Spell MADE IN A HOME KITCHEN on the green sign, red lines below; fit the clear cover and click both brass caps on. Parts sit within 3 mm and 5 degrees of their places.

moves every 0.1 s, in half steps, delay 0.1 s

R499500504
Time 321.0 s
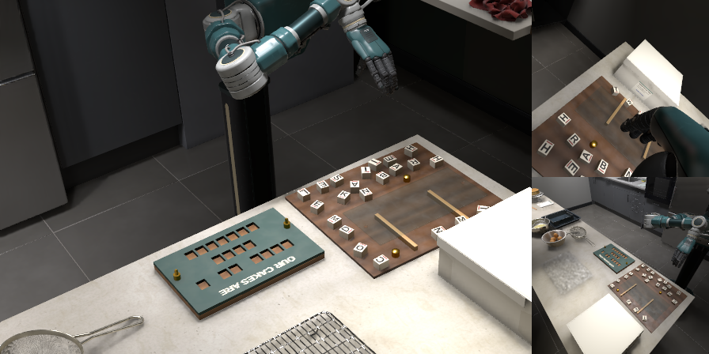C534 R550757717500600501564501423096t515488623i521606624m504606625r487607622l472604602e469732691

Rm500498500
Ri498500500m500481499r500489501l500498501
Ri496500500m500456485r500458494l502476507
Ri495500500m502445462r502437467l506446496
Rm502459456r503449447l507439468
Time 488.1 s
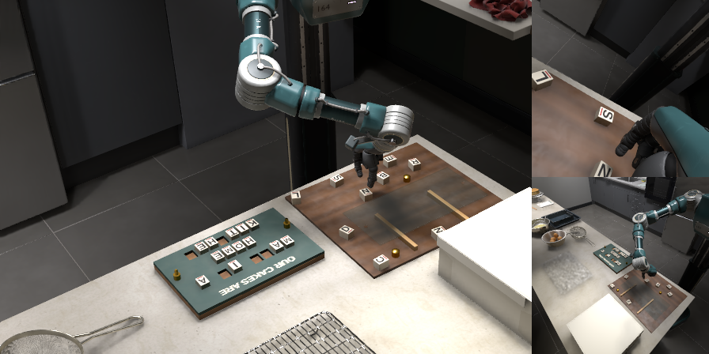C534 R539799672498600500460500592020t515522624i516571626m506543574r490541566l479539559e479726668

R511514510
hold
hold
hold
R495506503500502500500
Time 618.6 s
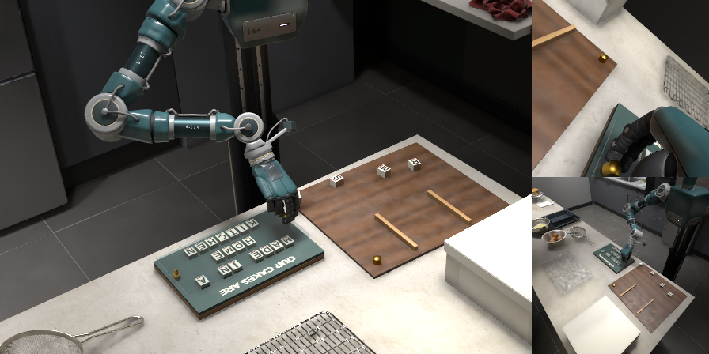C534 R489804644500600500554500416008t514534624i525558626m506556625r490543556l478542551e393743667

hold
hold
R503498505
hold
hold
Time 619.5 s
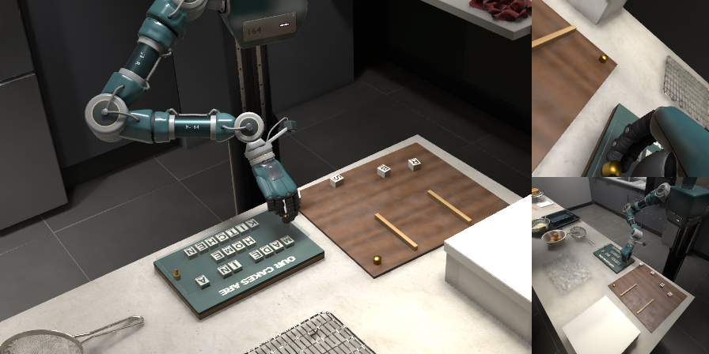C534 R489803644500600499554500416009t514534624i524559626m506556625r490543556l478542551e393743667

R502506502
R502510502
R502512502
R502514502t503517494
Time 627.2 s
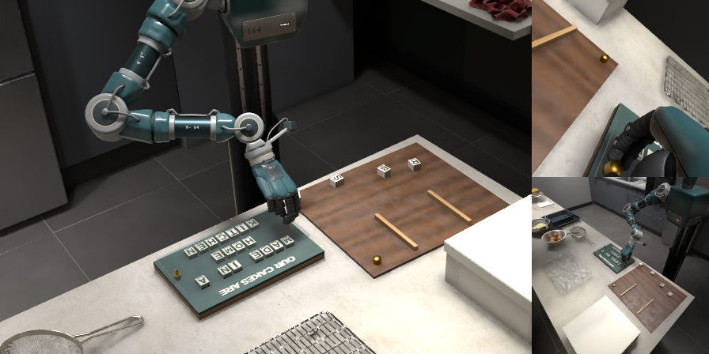C534 R489804644500600499554499416009t515535624i524560625m505558625r490541557l479541552e393743667

R502514502t502521492i498489496m500490496l500501499
R502516502t502523491m500490495r500501499
R502516502
hold
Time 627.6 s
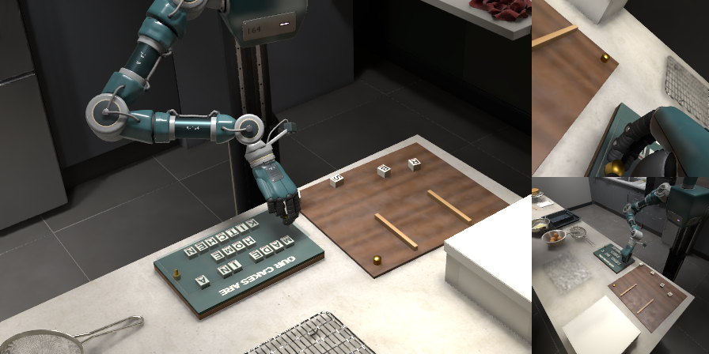C534 R489805644501600499555499416008t515535624i524558625m505558624r490542556l478542551e393744668

hold
R500506502
R500500502
R502496502
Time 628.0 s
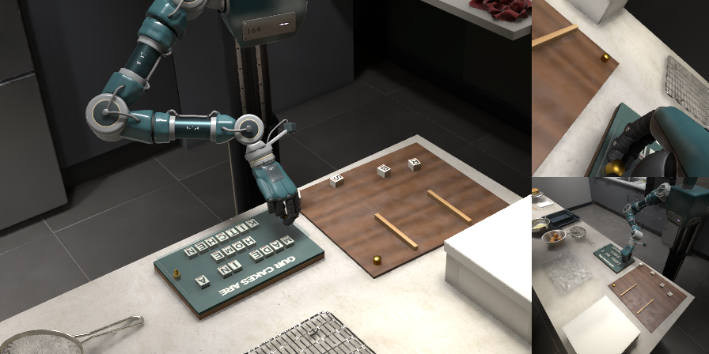C534 R489805645501600499555499416008t515535624i524558625m505558624r490543556l478542551e393744668

R502494502
R502494502
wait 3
Rt502518494i498492497m500492497
R502498500t501506498i499497499m500497499
Rt500499500i500501500m500501500
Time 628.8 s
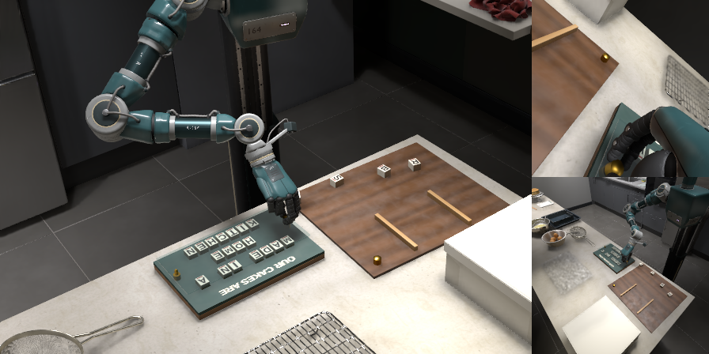C534 R489805644500600499554499416009t515534624i524559625m505558625r490543556l478542551e393744668

R502496502t500499500i500501500
R502484502t500499500i500502500m500502500
R504468501t500499500i500502500m500503500e498484488
R518456490t500495500i500506500m500506500r500499501l500499501e511484477
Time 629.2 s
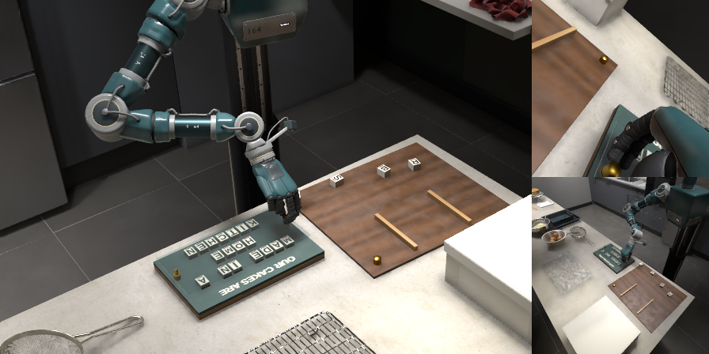C534 R489801644501600499554499416014t515532624i524561625m505561625r490543556l478542551e393742667

R537454479t500493500i500507500m500507500r500497503e529490468
R562468462m501506500r500498506l501498505
R580486449i500503500l501499503
R591496444m501502501l501499506
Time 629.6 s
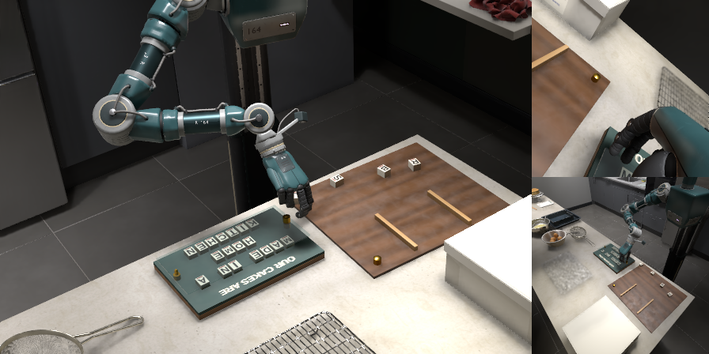C534 R498795638501600500554499416027t515526624i524568625m506568625r490540560l478540554e399742661

R591498442r500500502
R589498442r500500502l500499504e588500466
R589498442r500500502l500500502
R589502444500498500500r500500502l500500501
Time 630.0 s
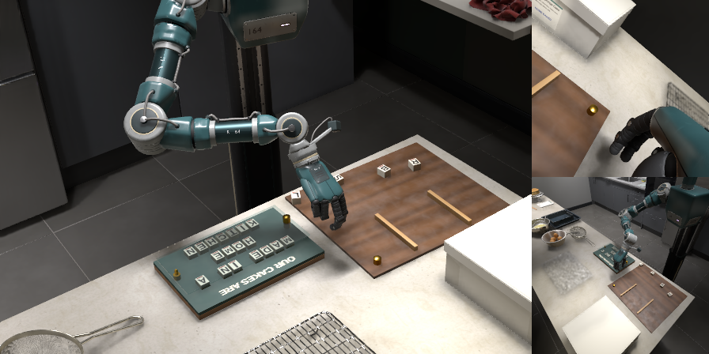C534 R516795626500600500554500416029t515525624i524569625m506569626r490540564l479539559e417744654

R587510443r500500502
R578522450
R564532460
R542534476
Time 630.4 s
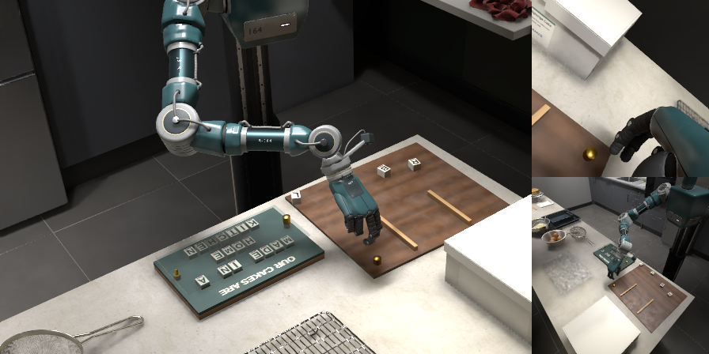C534 R534799613500600501555501417029t515525624i524569625m506569626r490540566l478539559e439744650

R524528485
R509516495
hold
hold
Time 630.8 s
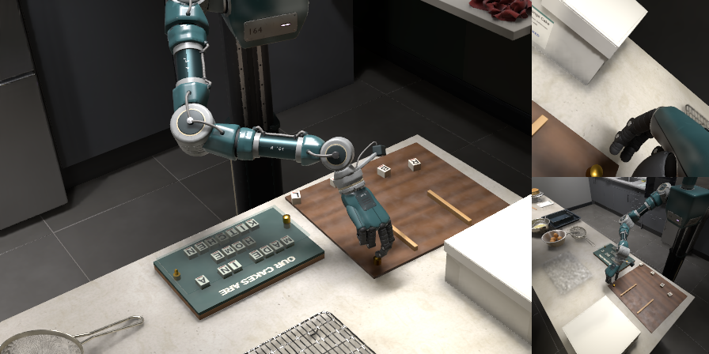C534 R537803611500600501555500417029t515525624i524569625m506569626r490540566l478539559e443745651

R501500504
R501502504
R503508505
R505514505
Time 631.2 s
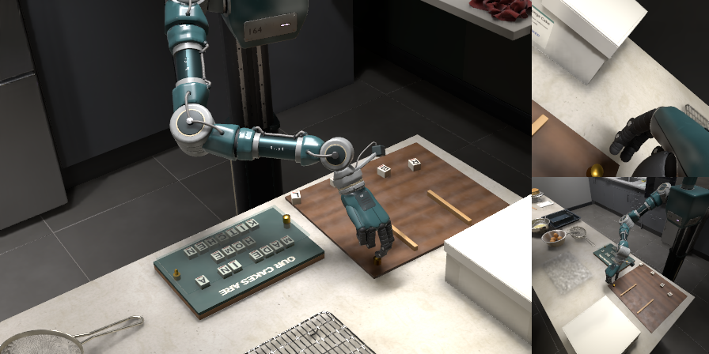C534 R537804611500600500555500417029t515525624i524569625m506569626r490540566l478539559e443745651

R509524505
R509530507e515506506
R507534505e513506506
R504532503
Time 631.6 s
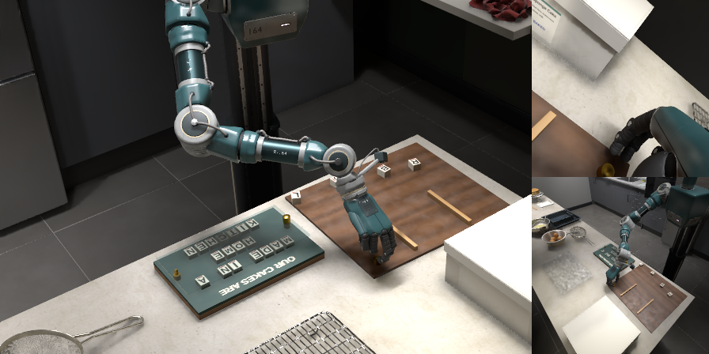C534 R539809612500600500555500417029t515525624i524569625m506569626r490540566l478539559e445747653

R501528504
R501518504
R502508502
R502506502
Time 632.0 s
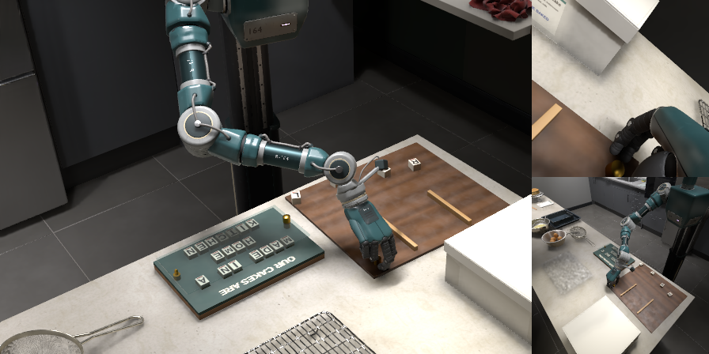C534 R539813612500600500555500417029t515525624i524569625m506569625r490540566l478539559e446748654

hold
hold
R499498504
R499492504
R499492504
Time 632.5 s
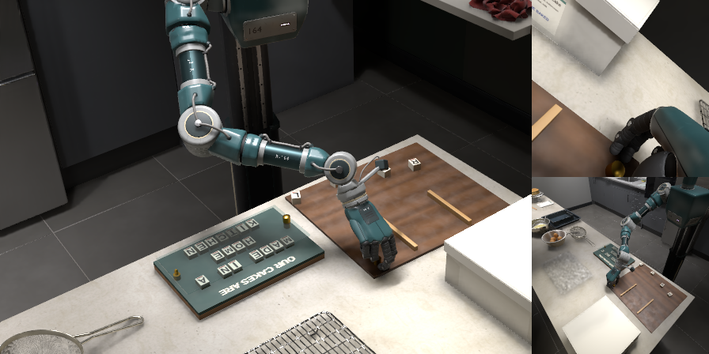C534 R539813612500600501555501417029t515525624i524569625m506569626r490540566l478539559e446748654

hold
R499496504
hold
R502498502t500502500i500497500m500497500
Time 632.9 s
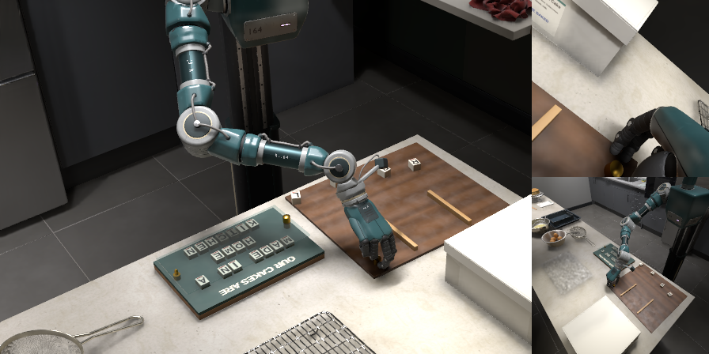C534 R539812612500600500555500417029t515525624i524569625m506569626r490540566l478539559e445748654

Rt500504500i500495500m500494500
Rt500504500
Rt500504500i500495500m500494500
Rt500504500i500495500m500494500
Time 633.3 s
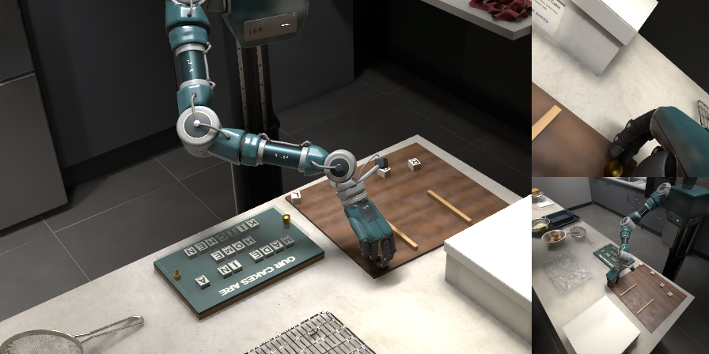C534 R539812612500600500555500417020t515529624i524564625m506563626r490540566l478539559e445748654

Ri500495500m500494500
Rt500503500i500495500m500494499
Rt500499500i500495500m500499499
Ri500494500
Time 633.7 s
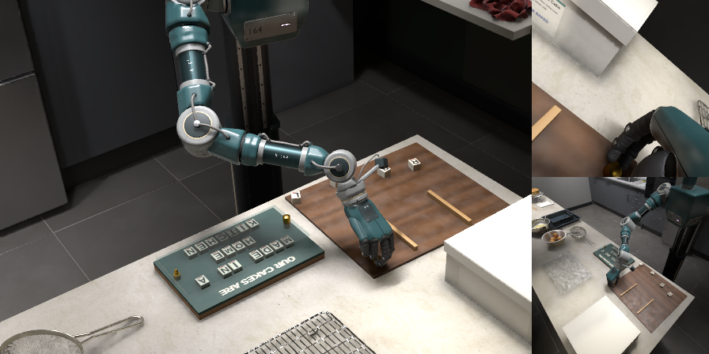C534 R539812612500600500555500417013t515531625i524558626m506558626r490540566l478539559e445748654

Rt500505499i499498499m500497499
Rt501515496i498496498m499493498r500500498l501500498
Rt501516496r500500497
Rt502516495i499494497m499492496l501500497
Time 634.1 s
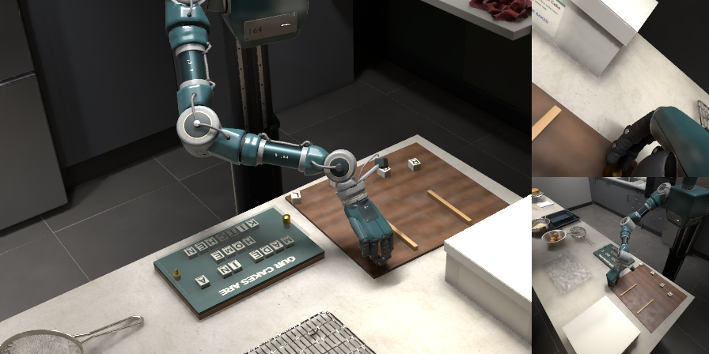C534 R539812612500600500555500417010t515532624i524557625m506557626r490540565l479539558e445748654

Rt501516495i499492497r500500497
R502494502m500491496r500500497l501500498
R502480502l500500498
R498462502r500500497l500500498
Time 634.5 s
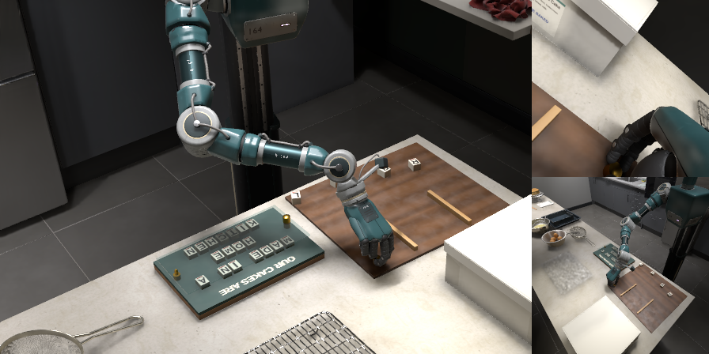C534 R539812612500600500555500417009t516533624i524557625m505557625r490540562l479539556e445748654

R486438502
R470420500r500501497l500501498e461470476
R438432497t501516494l500501498e432470478
R406460495t501519493i498491496m500490495l500501498e409478489
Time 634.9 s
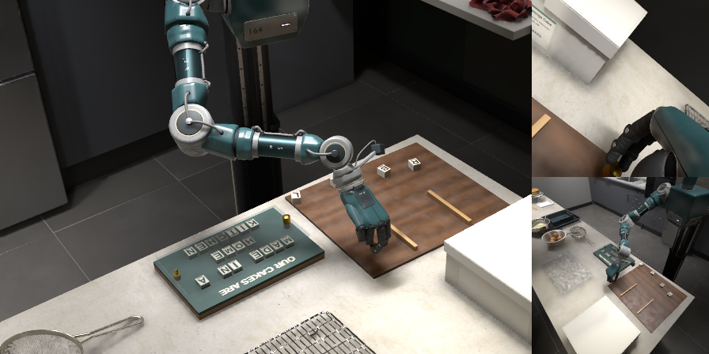C534 R535798612500600500555500417009t516533624i524557625m506557625r490540558l479540553e437743650

R386484494t501521492i497490496m500489494r500501499e393484503
R384494494m499488494l500501499e391482511
R384498492r499501499
R386500492r499501499l500501499
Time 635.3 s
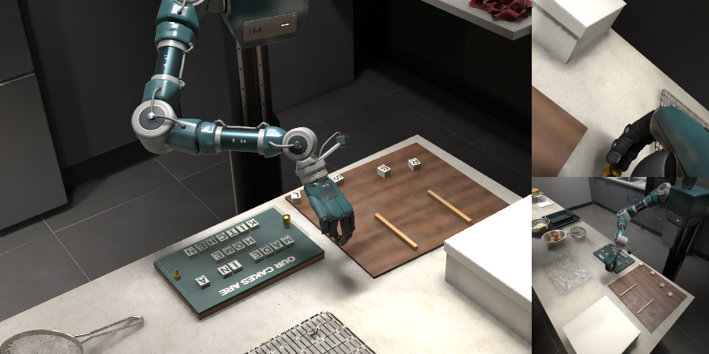C534 R512795610500600500555500417009t516533624i523557625m506557625r490541557l478541552e414739652

R386500494t500514495i499493497m501492496
R386500494m501492496r500502499
R384500494e406460535
R384500492i499493498e412454536
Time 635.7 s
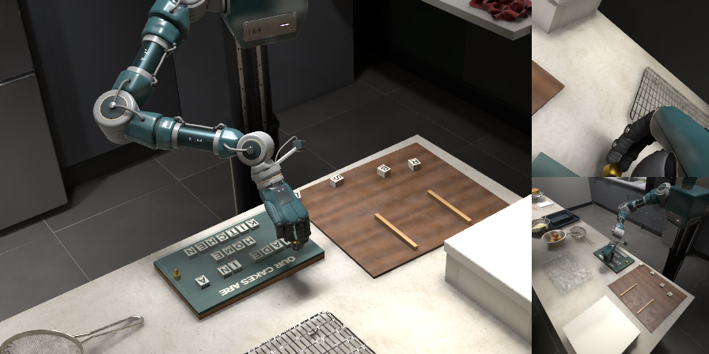C534 R488795608500600500555500417010t515532624i524557625m506557625r490543556l478542551e394733658

R384502494e418452541
R386500492e425452544
R386498492e431448545
R384498492
